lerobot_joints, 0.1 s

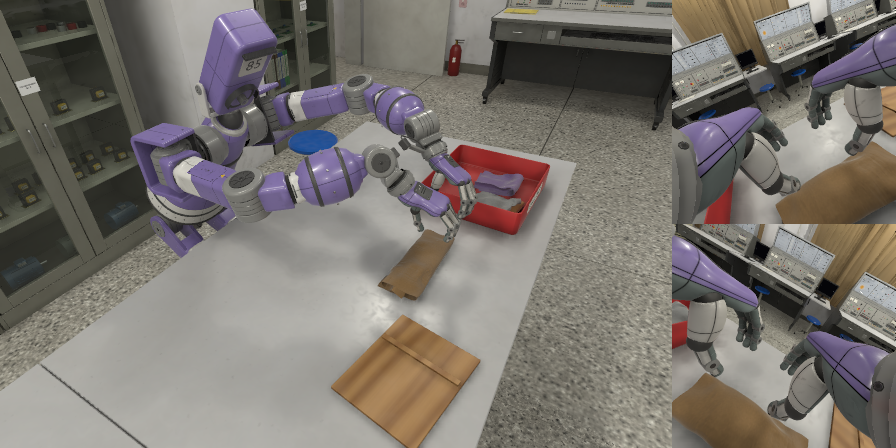R joints 130 14 -78 57 65 -62 42, 751 -13 937, 11 17 -98, 99 11 13, 52, tips 15 14 124, 21 80 126, 4 80 126, -12 80 122. L joints 143 24 -106 61 96 -44 37, 751 74 935, 9 -28 -96, -99 12 -12, 51, tips 15 -14 125, 21 -80 125, 4 -80 126, -13 -81 121. Torso joints 261. Base. Camera 1002 -810 1543, -45 68 -59, 85 53 -4
{"right_j1.pos": 129.6, "right_j2.pos": 14.4, "right_j3.pos": -77.9, "right_j4.pos": 57.5, "right_j5.pos": 64.9, "right_j6.pos": -62.1, "right_j7.pos": 41.7, "right_grip.pos": 54, "right_thumb_x.pos": 15.0, "right_thumb_y.pos": 13.6, "right_thumb_z.pos": 124.3, "right_index_x.pos": 20.9, "right_index_y.pos": 80.4, "right_index_z.pos": 125.7, "right_middle_x.pos": 4.1, "right_middle_y.pos": 80.4, "right_middle_z.pos": 125.5, "right_ring_x.pos": -12.5, "right_ring_y.pos": 80.2, "right_ring_z.pos": 122.0, "left_j1.pos": 142.5, "left_j2.pos": 24.3, "left_j3.pos": -106.5, "left_j4.pos": 61.3, "left_j5.pos": 96.1, "left_j6.pos": -43.5, "left_j7.pos": 37.1, "left_grip.pos": 53, "left_thumb_x.pos": 15.0, "left_thumb_y.pos": -14.1, "left_thumb_z.pos": 124.7, "left_index_x.pos": 21.0, "left_index_y.pos": -80.2, "left_index_z.pos": 125.3, "left_middle_x.pos": 4.1, "left_middle_y.pos": -80.2, "left_middle_z.pos": 125.6, "left_ring_x.pos": -12.7, "left_ring_y.pos": -80.5, "left_ring_z.pos": 121.4, "t1.pos": 260.8, "forward.pos": 0.0, "left.pos": 0.0, "turn_left.pos": 0.0}

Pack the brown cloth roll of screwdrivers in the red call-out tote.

{"right_j1.pos": 128.9, "right_j2.pos": 16.5, "right_j3.pos": -78.3, "right_j4.pos": 60.8, "right_j5.pos": 63.9, "right_j6.pos": -62.8, "right_j7.pos": 44.0, "right_grip.pos": 86, "right_thumb_x.pos": 15.0, "right_thumb_y.pos": -4.5, "right_thumb_z.pos": 124.3, "right_index_x.pos": 20.9, "right_index_y.pos": 97.0, "right_index_z.pos": 125.7, "right_middle_x.pos": 4.1, "right_middle_y.pos": 97.9, "right_middle_z.pos": 125.5, "right_ring_x.pos": -12.5, "right_ring_y.pos": 97.2, "right_ring_z.pos": 121.5, "left_j1.pos": 143.1, "left_j2.pos": 24.0, "left_j3.pos": -107.9, "left_j4.pos": 62.7, "left_j5.pos": 94.3, "left_j6.pos": -44.2, "left_j7.pos": 40.3, "left_grip.pos": 86, "left_thumb_x.pos": 15.0, "left_thumb_y.pos": 4.0, "left_thumb_z.pos": 124.7, "left_index_x.pos": 21.0, "left_index_y.pos": -97.3, "left_index_z.pos": 125.3, "left_middle_x.pos": 4.1, "left_middle_y.pos": -97.7, "left_middle_z.pos": 125.6, "left_ring_x.pos": -12.7, "left_ring_y.pos": -98.0, "left_ring_z.pos": 121.4, "t1.pos": 260.7, "forward.pos": 0.0, "left.pos": -0.2, "turn_left.pos": 0.0}
